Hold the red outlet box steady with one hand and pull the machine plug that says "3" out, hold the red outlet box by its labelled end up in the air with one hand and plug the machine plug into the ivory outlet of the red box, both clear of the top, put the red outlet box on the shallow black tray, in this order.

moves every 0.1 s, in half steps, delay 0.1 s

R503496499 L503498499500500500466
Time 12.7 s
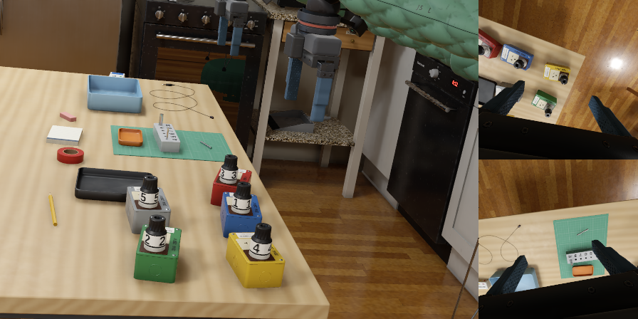C519 R505599749500600500528500404110e600568830 L535582565500600500528500404110e647543506

R503498491498504499500 L501500504502504501500
R506502477497512497500 L497504514501512503500
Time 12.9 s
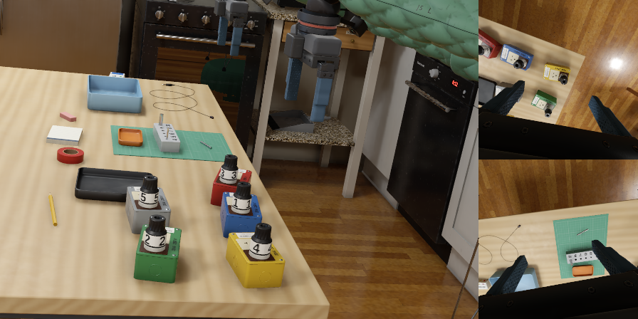C519 R505599749500600500528500404110e600568830 L535582565500600500528500404110e647543506

R511506459494520493500 L491508524503522503500
R514508445491528490500 L487514536504530506500
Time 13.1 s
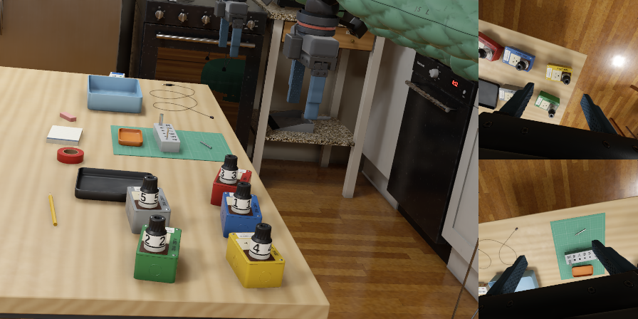C519 R506599746502600498522498402110e599568830 L535583567499600501522501402076e647544506

R514512439490532488500 L485518541504532506500
R515512435490532488500 L484518543504534506500
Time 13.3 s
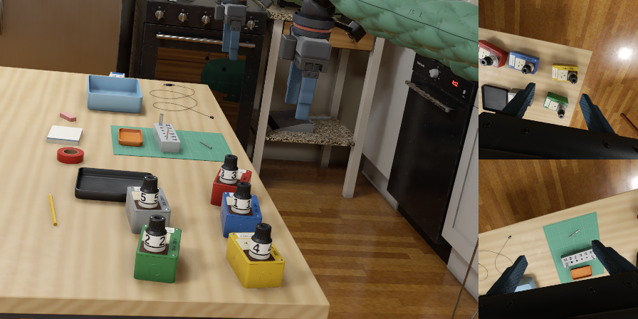C519 R508601738507600493508493401110e596569827 L532585572497600503507503400076e643546508

R515512435488532487500 L486516544506536507500e467518520
R516512433488534487500 L486520544506536507500
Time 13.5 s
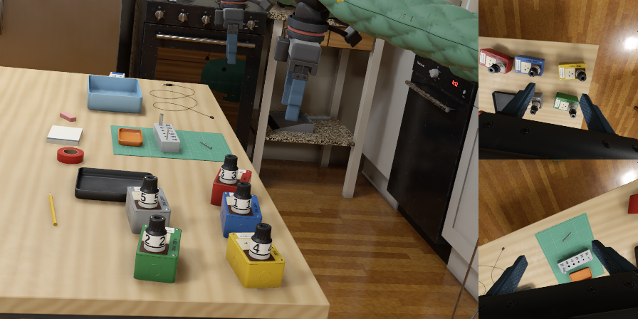C519 R509603733509599489498489401110e595569826 L530587576496600504497504400076e642547509

R514512437490534488500e474500473 L487518542504534506500
R513512435489534490500 L486518544504536506500
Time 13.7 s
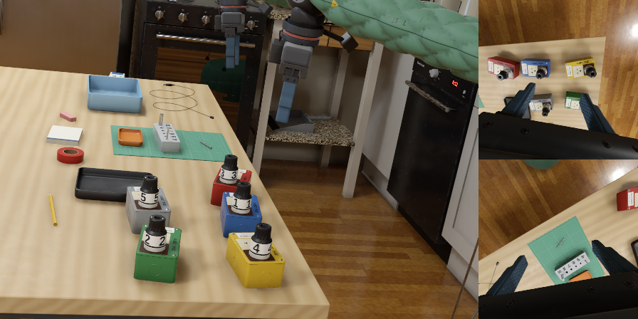C519 R510604726512598484485486402110e593570824 L529589581495600507484506401076e640549510

R513512435487534489500 L487518542506536507500
R513514436488532487500 L487520542506534507500
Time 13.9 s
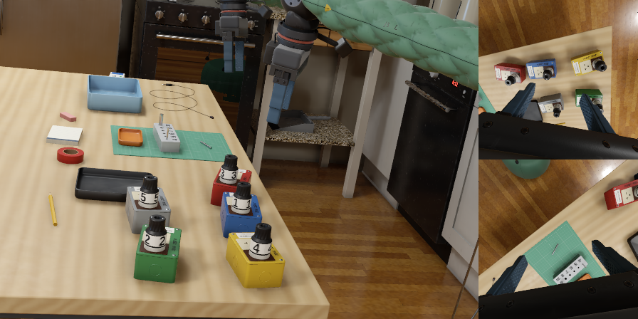C519 R511606719514597478472483406110e591570822 L527591585494599509470507405076e637551511

R513512436490532488500 L485520541506534507500e466526524
R511514434489534490500 L487520542505534504500e464522527
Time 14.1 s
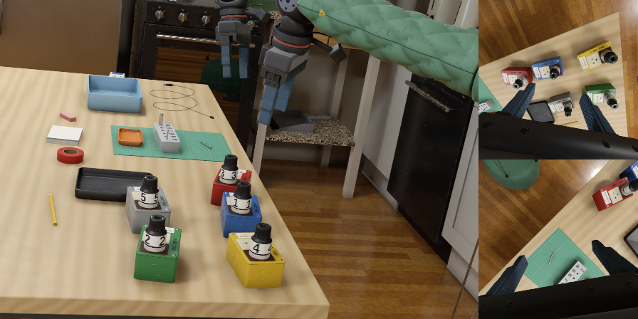C519 R512608712516595473460481410110e590571821 L525594590493599512458508409076e635553513

R511514436487534489500 L487518542504534506500e464524527
R512514438488532487500 L488520545506534507500e462530529
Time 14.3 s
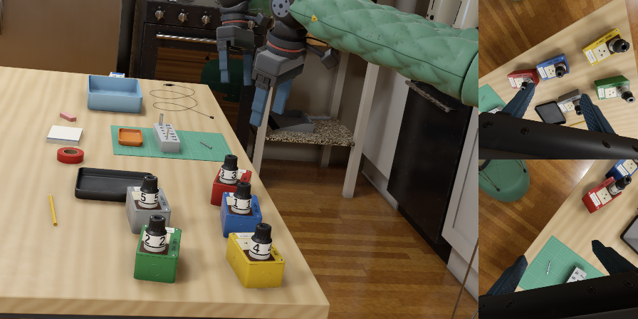C519 R513610705516593467448479417110e588572819 L523596595493599515447509416076e632555515

R513514436490534488500 L489520543506536507500e464532527
R511514436489532490500 L487520540506536507500e466528528
